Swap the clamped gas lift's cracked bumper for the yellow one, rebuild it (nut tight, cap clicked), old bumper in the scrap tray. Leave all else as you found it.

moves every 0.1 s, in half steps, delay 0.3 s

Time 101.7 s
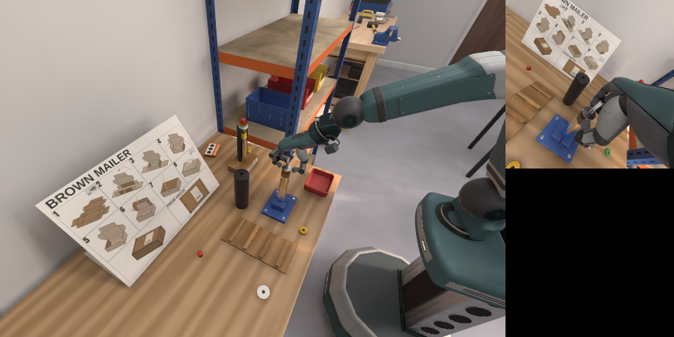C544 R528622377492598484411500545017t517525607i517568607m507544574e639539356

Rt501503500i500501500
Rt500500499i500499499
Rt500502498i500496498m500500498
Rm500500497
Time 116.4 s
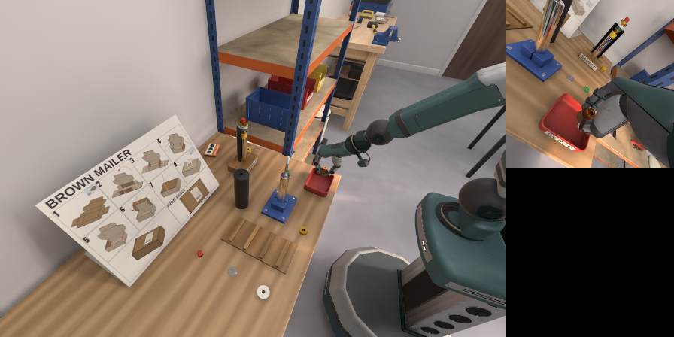C544 R569649404500600500415500553019t515528624i523562625m507561625e651537357

R496558497
R497552499
R500534500
R500520500
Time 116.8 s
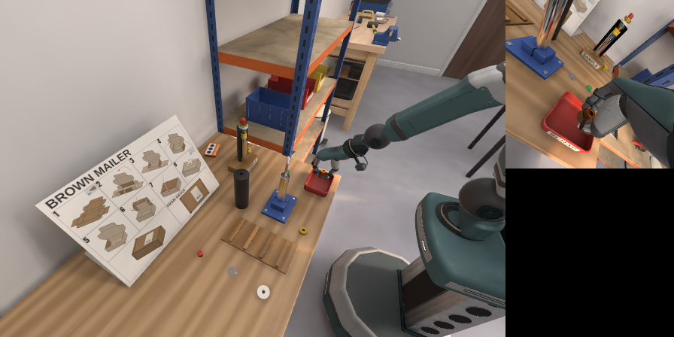C544 R568656404500600500415500553019t515528624i523562625m507561625e644538361

R500514500t500506499i500497499m500497499
R500508500t500502500i500499500m500499500
Rt500499500i500501500m500501500
Rt500497500i500504500m500503500
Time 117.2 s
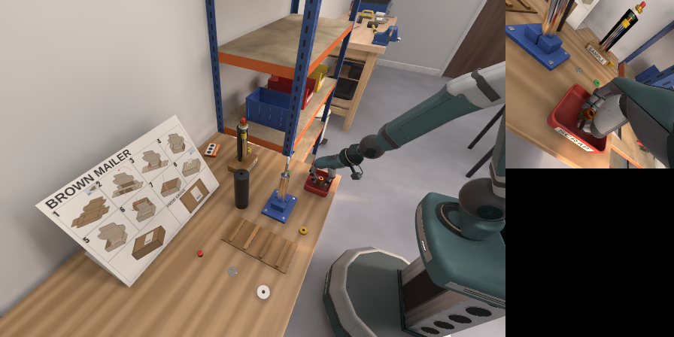C544 R568663403500600500415500552019t515528624i523562625m507561625e640540364

Rt500495500i500505500m500505500
Rt500494500i500508500m500511500
Rt500498500m500512500
Rt500498500i500503500m500512500
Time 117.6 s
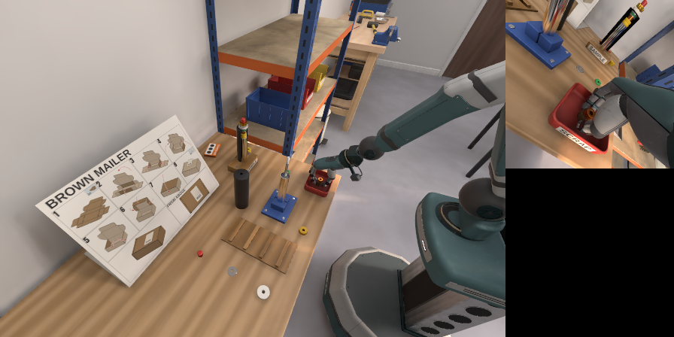C544 R568663403500600500415500552023t515525624i524565625m507562625e639540364

Rm500512500
R498502501t500495501m500511501
Rt500493501m500511502
Rt501492501m500511502
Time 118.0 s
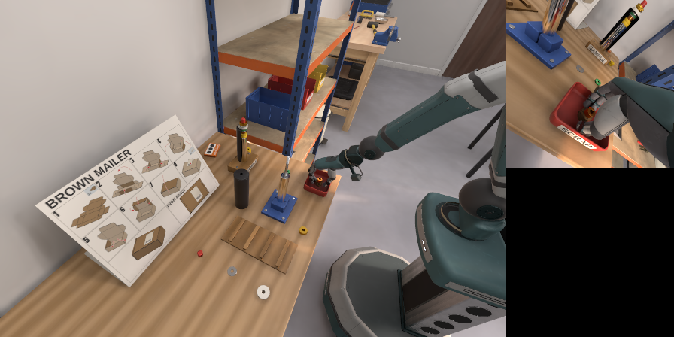C544 R568663403499600500415499553028t515526623i524571625m506568624e640540364

Rt501491501m500512502
Rt501490501m500512502
Rt501489501m500512503
Rt501488501m500512503
Rt500487501m500512503
Rt500487501m500512502
R500502500t500486501
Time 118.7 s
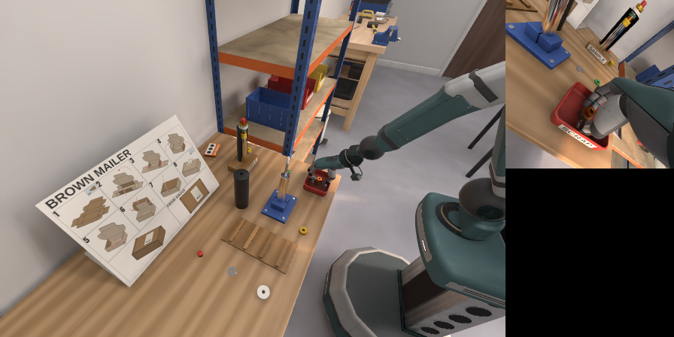C544 R568663404500600500415499553029t515527624i524571625m506570625e640540364

R500488500
R498472501t500483501i500503500m500515501
R492452506500500500500t499484501
R483446515t499488500m500507500
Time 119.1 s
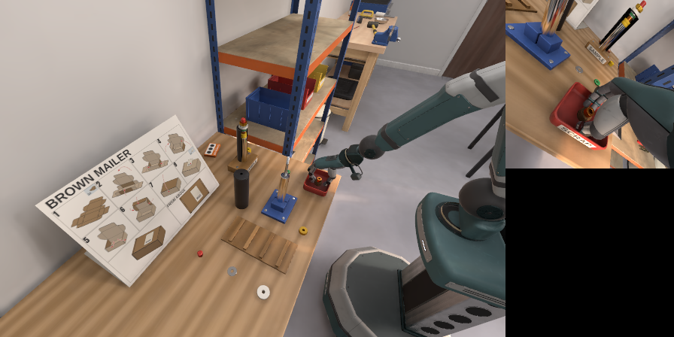C544 R568662404500600500415500553034t516523624i524571625m506573626e641539363

R463456534500502500500t500503499m500494499
R444470554500504500500t500510499m500490499
R430480571500506500500t500510500
R424482576m500496499
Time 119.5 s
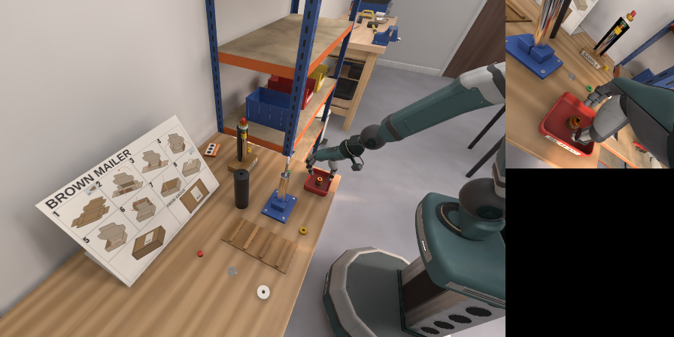C544 R564652407500600500415500553055t515509625i524574625m506583626e644538361

R420482578500504500500t500503500m500498500
R419486576
R415492571501502502500
R412498566
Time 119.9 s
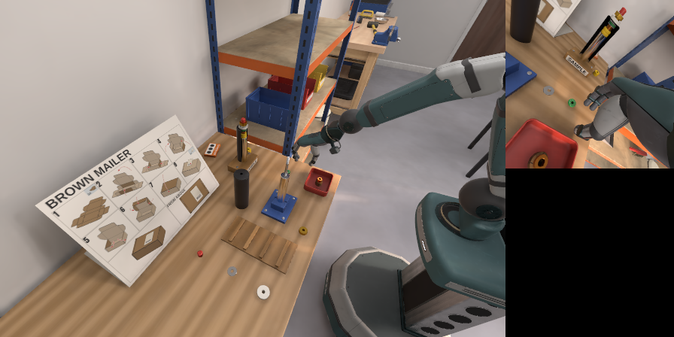C544 R549648422501600500417501556041t515518625i524574625m506575625e633543370

R407506560
R404512554501498502500
R402518549
R402520546501496502500
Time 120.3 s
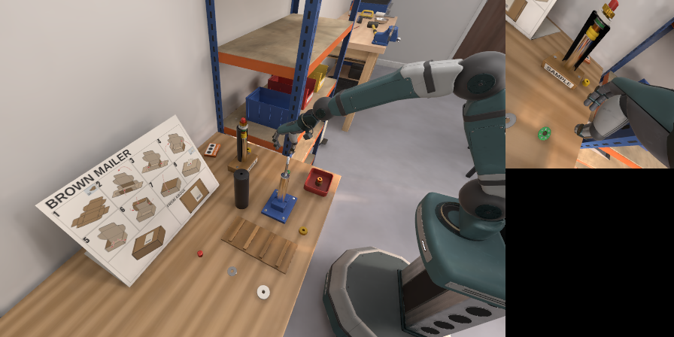C544 R530647436501600500418501557040t515519624i524574625m506574626e620552379

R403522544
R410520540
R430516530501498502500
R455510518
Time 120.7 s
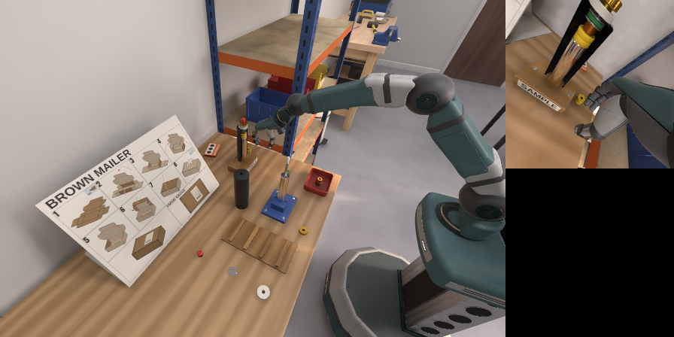C544 R510651447501600499417501555040t515519624i524574625m506574626e605569388

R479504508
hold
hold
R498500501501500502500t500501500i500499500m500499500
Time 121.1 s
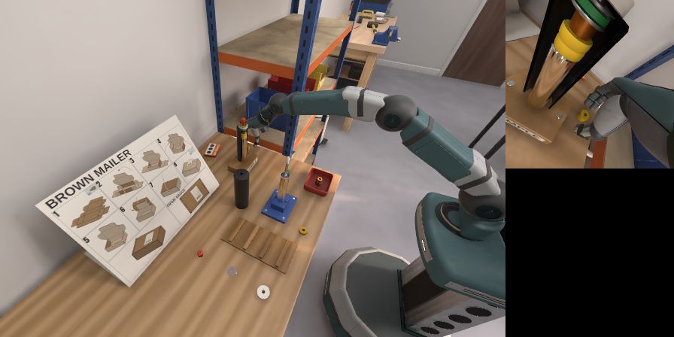C544 R500653451501600500416501554040t515519624i524574625m506574626e598582392

R495504512504500503500t500503500m500498500
R490510525506498504500t500507499i500497500m500496499
R487514540510498506500t499500500i500500501m501500500
R483516551513498507500t500498500i500501500m500501500
